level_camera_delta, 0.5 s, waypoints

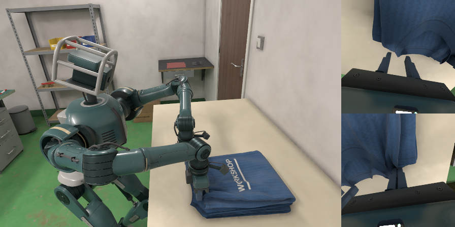R 69 611 549, 0 100 0, 5 0 -100, 2. L 40 599 704, 2 100 1, 4 1 -100, 38. Base. Camera 1467, -2 44 90, 100 6 0

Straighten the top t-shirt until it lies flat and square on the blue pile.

R500500500500500500498 L500514500500500500500 B500500500
